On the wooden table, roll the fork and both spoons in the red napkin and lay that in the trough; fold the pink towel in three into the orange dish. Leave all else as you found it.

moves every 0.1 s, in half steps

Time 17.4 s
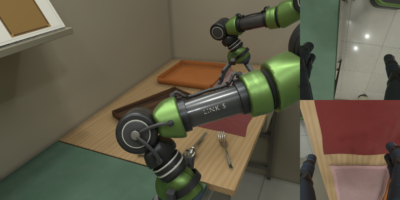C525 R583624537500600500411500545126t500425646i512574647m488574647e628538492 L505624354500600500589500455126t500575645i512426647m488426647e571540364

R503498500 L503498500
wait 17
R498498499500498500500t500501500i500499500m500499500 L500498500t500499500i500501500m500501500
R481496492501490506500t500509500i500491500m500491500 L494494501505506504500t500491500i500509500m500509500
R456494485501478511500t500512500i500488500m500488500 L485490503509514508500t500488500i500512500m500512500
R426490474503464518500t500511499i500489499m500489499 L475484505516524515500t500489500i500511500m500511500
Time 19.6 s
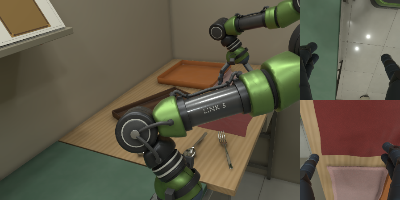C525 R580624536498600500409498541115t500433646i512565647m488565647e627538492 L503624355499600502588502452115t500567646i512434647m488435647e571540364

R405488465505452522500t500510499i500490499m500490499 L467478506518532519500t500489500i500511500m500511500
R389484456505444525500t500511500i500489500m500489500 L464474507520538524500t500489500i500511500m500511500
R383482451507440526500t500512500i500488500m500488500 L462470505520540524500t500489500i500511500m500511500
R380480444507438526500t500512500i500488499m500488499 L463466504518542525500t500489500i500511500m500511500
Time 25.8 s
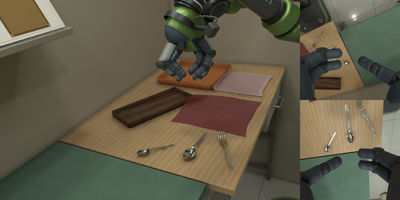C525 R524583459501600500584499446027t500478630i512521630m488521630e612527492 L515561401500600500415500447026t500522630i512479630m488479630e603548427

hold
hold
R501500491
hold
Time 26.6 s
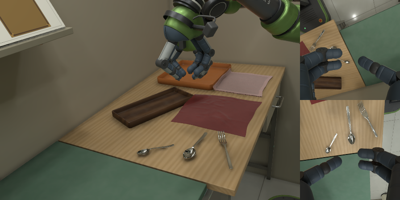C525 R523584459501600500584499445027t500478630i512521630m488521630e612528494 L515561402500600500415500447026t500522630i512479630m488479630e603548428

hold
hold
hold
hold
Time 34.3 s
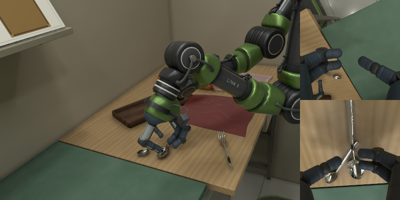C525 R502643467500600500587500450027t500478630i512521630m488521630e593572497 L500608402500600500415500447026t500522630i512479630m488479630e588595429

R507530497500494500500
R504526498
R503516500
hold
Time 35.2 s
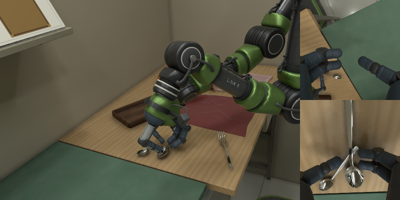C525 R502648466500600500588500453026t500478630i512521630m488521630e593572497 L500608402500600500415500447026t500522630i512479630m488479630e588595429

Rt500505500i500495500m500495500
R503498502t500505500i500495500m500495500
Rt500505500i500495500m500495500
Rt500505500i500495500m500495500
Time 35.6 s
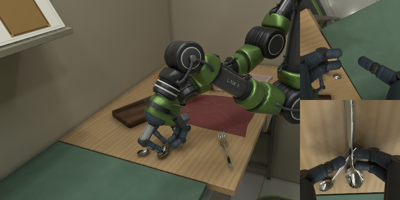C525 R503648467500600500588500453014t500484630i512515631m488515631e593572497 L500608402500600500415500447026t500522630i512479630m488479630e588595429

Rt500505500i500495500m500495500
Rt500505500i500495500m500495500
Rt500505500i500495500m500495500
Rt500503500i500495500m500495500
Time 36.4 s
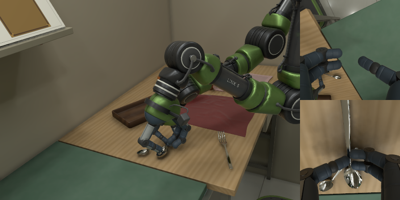C525 R503648467500600500588500453000t500491629i512508630m488508631e593572497 L500608402500600500415500447026t500522630i512479630m488479630e588595429

R502496501i500497499
R503478500t500503499
R503456500m500497499
R507436500
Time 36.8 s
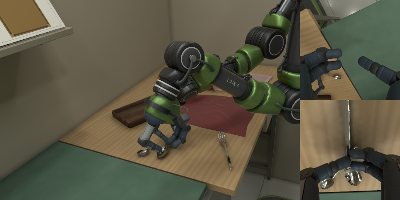C525 R503646467500600500588500453000t500493628i512507631m488507630e594573497 L500608402500600500415500447026t500522630i512479630m488479630e588595429

R514426508t500504498
R537438524i500497499m500497499
R557454544500502500500t500505497i500497498
R582478564i500496498m500496498
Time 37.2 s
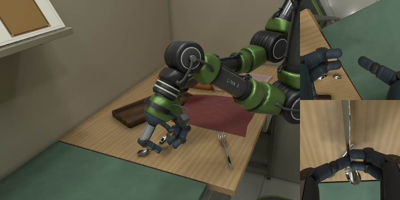C525 R507636470500600500588500453000t500493629i512507630m488506630e600578501 L500608402500600500415500447026t500522630i512479630m488479630e588595429

R596492576498504499500t500506496
R605500583t500507496i500495498
R607502584500504500500
R608502582t500508495m500495497
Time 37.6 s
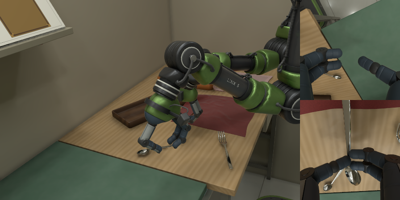C525 R523635483500600499587500451000t500493629i512507630m488506630e616589510 L500608403500600500415500447026t500522630i512479630m488479630e588595429

R607502581501504498500
R607504581
R605504583501504498500
R607504584
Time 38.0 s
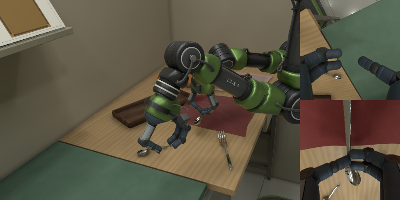C525 R540635496500600499587500450000t500493629i512507630m488506630e634594520 L500608402500600500415500447026t500522630i512479630m488479630e588595429

R605504583500504500500
R602504578
R590508570
R571516556
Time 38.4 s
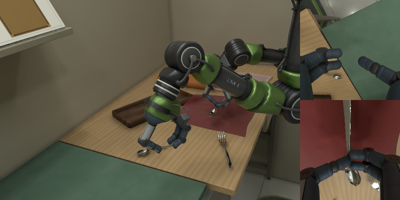C525 R557636509500600499586500448000t500493629i512507630m488506630e653595527 L500608402500600500415500447026t500522630i512479630m488479630e588595429

R551528539501502498500
R533538523
R520542514
R510544507
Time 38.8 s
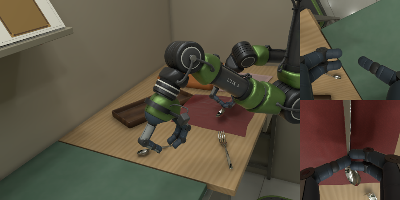C525 R563642514500600499585500448000t500493629i512507630m488506630e661594529 L500608403500600500415500447026t500522630i512479630m488479630e588595429

R505542503
R503530500
R503516500
hold
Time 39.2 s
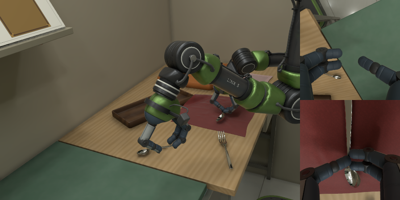C525 R564647515500600500585499448000t500493629i512507631m488506629e662594529 L500608403500600500415500447026t500522630i512479630m488479630e588595429

hold
Rt500508494m500497499
hold
Rt500504497i500497499m500498500
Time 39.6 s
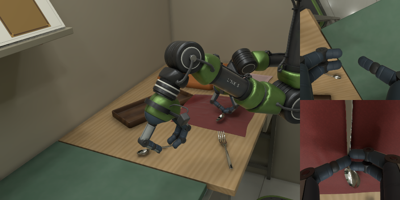C525 R564647515500600499585500448000t500493629i512508631m488506629e662594529 L500608403500600500415500447026t500522630i512479630m488479630e588595429

Rt500500501i500499500m500499500
Rt500498500i500502500m500501500
Rt500497500i500503500m500503500
Rt500496500i500505500m500505500
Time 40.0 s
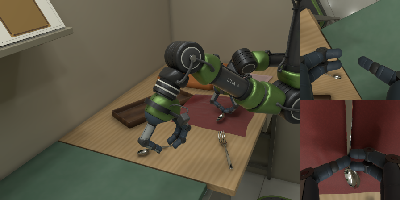C525 R564647515500600500585500448000t500492629i512509631m488507629e662594529 L500608403500600500415500447026t500522630i512479630m488479630e588595429

Rt500491501i500508500m500509501
Rt500488501i500509500m500511501
Rt500491500i500507499
hold
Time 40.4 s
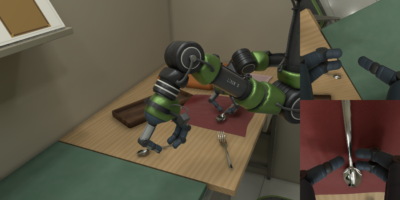C525 R564647515500600500585499448018t500482630i512517631m488516630e662594529 L500608403500600500415500447026t500522630i512479630m488479630e588595429

hold
R503488500
R503468500
R499446487502496501500t500493500i500508500m500508500
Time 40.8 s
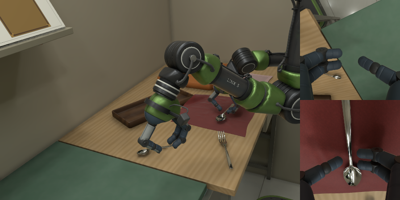C525 R564646515500600500585499448023t500479629i512519630m488519630e662594529 L500608403500600500415500447026t500522630i512479630m488479630e588595429

R492432463502490501500
R485440432502480501500i500506500
R477462402500472500500
R473484383500466500500t500499500
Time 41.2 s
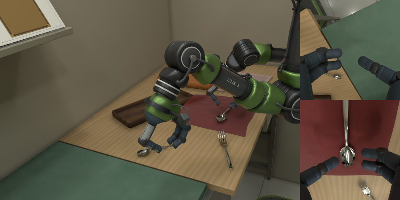C525 R562636506500600501590501455038t500472629i512527630m488527631e657595529 L500608403500600500415500447026t500522630i512479630m488479630e588595429

R472496371498464499500
R471502369498464499500
R471502369497462500500
R472504374499464502500
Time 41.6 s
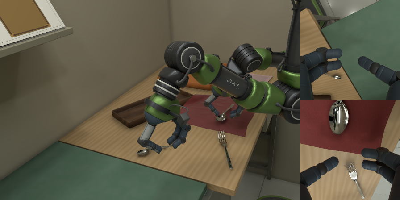C525 R556636485500600501597500475038t500472629i512527630m488527631e646595524 L500608402500600500415500447026t500522630i512479630m488479630e588595429

R475506384499466502500
R480516404499472502500
R488528435497480500500
R494530464
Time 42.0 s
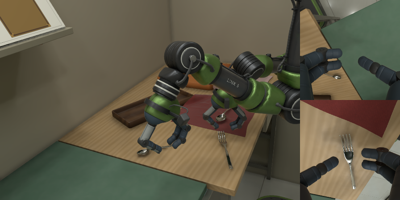C525 R552639468500600501600500492038t500472629i512527630m488527631e638595518 L500608402500600500415500447026t500522630i512479630m488479630e588595429

hold
hold
hold
R502500501500500500500
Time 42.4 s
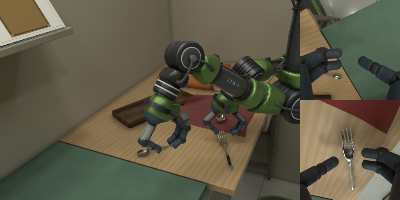C525 R552641466500600500600500494038t500472629i512527630m488527631e638594517 L500608402500600500415500447026t500522630i512479630m488479630e588595429

hold
hold
R504500501
R504504501
R503508502
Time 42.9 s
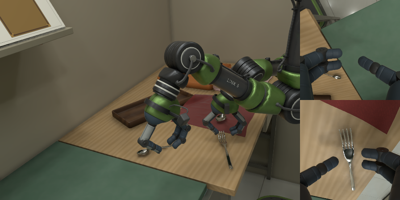C525 R552642466500600500600500494038t500472629i512527630m488527631e638594517 L500608402500600500415500447026t500522630i512479630m488479630e588595429

R502510501
R502512501
R502512501
R502512501500498500500
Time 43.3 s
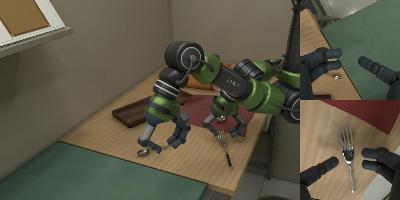C525 R552644466500600500600500494038t500472629i512527630m488527631e638594517 L500608402500600500415500447026t500522630i512479630m488479630e588595429

R502512501
R502512501
R502512501
R502512501
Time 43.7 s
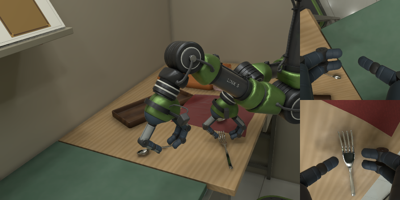C525 R552646466500600500600500495038t500472629i512527630m488527631e638594517 L500608402500600500415500447026t500522630i512479630m488479630e588595429

R502512501
R502512501
R502512501
R502510501
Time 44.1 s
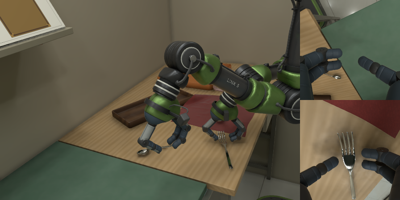C525 R551648466500600500600500495038t500472629i512527630m488527631e638594517 L500608402500600500415500447026t500522630i512479630m488479630e588595429

R502508501
R503508500
R503508500
R503508500
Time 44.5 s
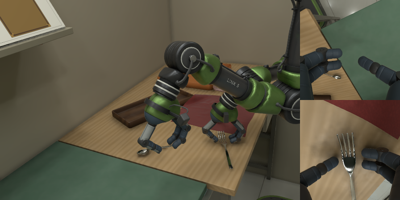C525 R551650466500600500600500494038t500472629i512527630m488527631e638594517 L500608402500600500415500447026t500522630i512479630m488479630e588595429

R502506501
R502506501
R503506502
R502498501
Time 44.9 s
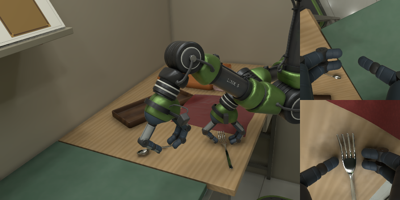C525 R551651466500600500600500495038t500473629i512527630m488527631e638594517 L500608402500600500415500447026t500522630i512479630m488479630e588595429

R504498501
Rt500499501
hold
Rt500499501
hold
Rt500500501i500499500m500499500
Rt500505500i500495500m500495500
hold
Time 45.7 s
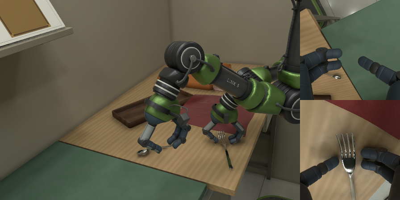C525 R551651466500600500600500495034t500474630i512524630m488525630e638594517 L500608402500600500415500447026t500522630i512479630m488479630e588595429

Rt500505500i500495500m500495500
Rt500505500i500495500m500495500
Rt500505500i500495500m500495500
Rt500505500i500495500m500495500
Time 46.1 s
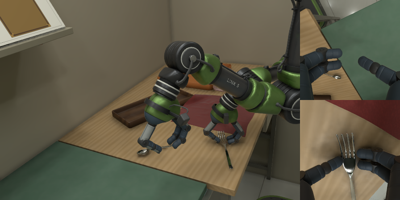C525 R551651466500600500600500495022t500480629i512519630m488519630e638594517 L500608402500600500415500447026t500522630i512479630m488479630e588595429

Rt500505500i500495500m500495500
Rt500505500i500495500m500495500
Rt500501500i500499500m500499500
Rt500502498i500498499m500499499
Rt500502498m500498498
Rt500504498i500497498m500497498
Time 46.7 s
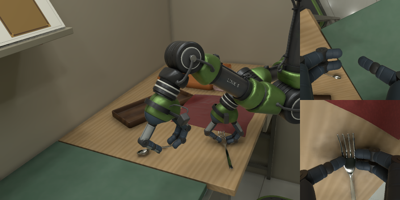C525 R551651466500600500600500495015t500484628i512516631m488516630e638594517 L500608402500600500415500447026t500522630i512479630m488479630e588595429

R502486501t500503499i500497499m500497499
R502464501
R503440502
R504424505
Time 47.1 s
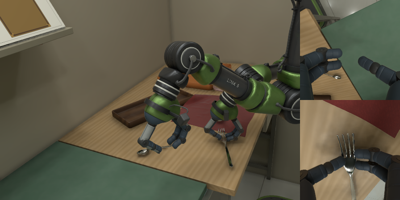C525 R551646466500600500600500494015t500484629i512515630m488515630e638594517 L500608402500600500415500447026t500522630i512479630m488479630e588595429

R509424521500504500500
R515434545500510500500
R524456576500516500500
R531478604500522500500
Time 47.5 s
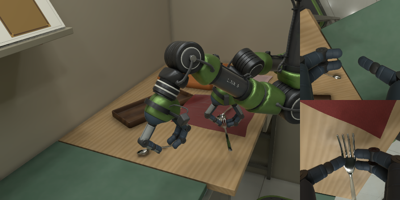C525 R553636470500600500600500492015t500484629i512515630m488515630e640595519 L500608402500600500415500447026t500522630i512479630m488479630e588595429

R539494621502526501500
R540500630503528500500
R540502632503530500500
R540504632501530498500
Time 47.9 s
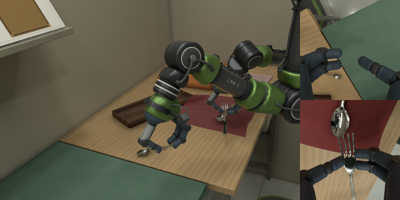C525 R558635490500600500597500477015t500484629i512515630m488515630e651595527 L500608403500600500415500447026t500522630i512479630m488479630e588595429

R542504634500530500500
R540504632500528500500
R540504630502528501500
R539504621503526500500
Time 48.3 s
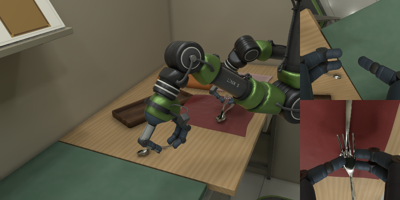C525 R564635512500600499592499461015t500484629i512515630m488515630e663594529 L500608402500600500415500447026t500522630i512479630m488479630e588595429

R534510603503522500500
R526520580503518500500
R517532552502512501500
R509542531
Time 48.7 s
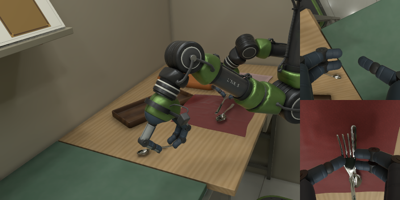C525 R570638529501600500586499449015t500484629i512515630m488515630e670593527 L500608403500600500415500447026t500522630i512479630m488479630e588595429

R506546516
R504548508
R503538502
hold
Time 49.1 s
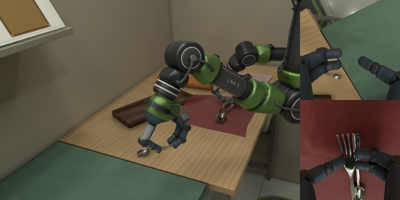C525 R570646531500600500586500448015t500484629i512515630m488515630e671592526 L500608403500600500415500447026t500522630i512479630m488479630e588595429

hold
hold
hold
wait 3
R498500499
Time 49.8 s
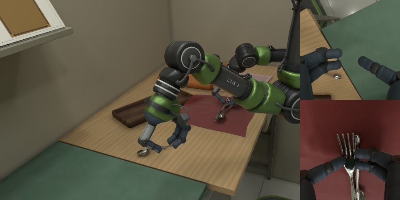C525 R570647531500600500586500448015t500484629i512515631m488515630e672592526 L500608403500600500415500447026t500522630i512479630m488479630e588595429

hold
hold
R503498500
hold
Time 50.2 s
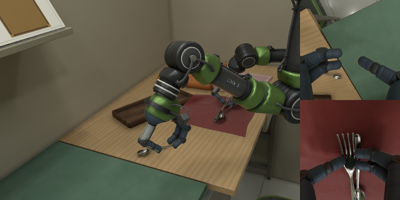C525 R570647531500600500586500448015t500484629i512515631m488515630e671593526 L500608403500600500415500447026t500522630i512479630m488479630e588595429

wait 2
Ri500498499m500498499
Rt500499500i500501500m500502500
Rt500495500i500505500m500505500
Rt500494501i500506500m500506500
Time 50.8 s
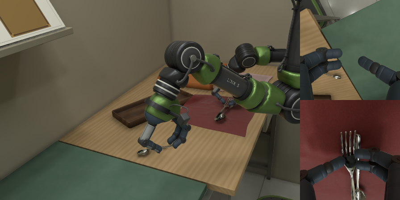C525 R570647531500600500586500448017t500483629i512517631m488517630e671592526 L500608403500600500415500447026t500522630i512479630m488479630e588595429

hold
hold
hold
Rt500499500
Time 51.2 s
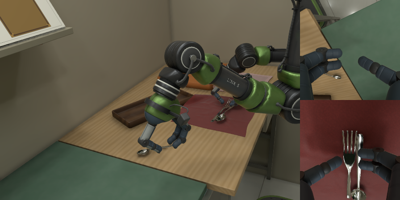C525 R570647531500600500586500448026t500478630i512521631m488521630e671592526 L500608403500600500415500447026t500522630i512479630m488479630e588595429

R502490501
R503474500
R503452502
R507432505
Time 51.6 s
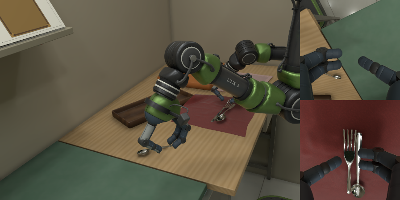C525 R570642531500600500586500448027t500477630i512521631m488521630e671592526 L500608403500600500415500447026t500522630i512479630m488479630e588595429

R516424516
R528430530
R535444540
R535458537
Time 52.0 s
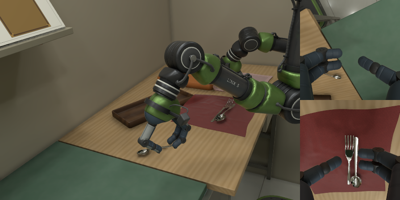C525 R574631536500600500586500448027t500477630i512521631m488521630e674592525 L500608403500600500415500447026t500522630i512479630m488479630e588595429

R526472529
hold
hold
hold
hold
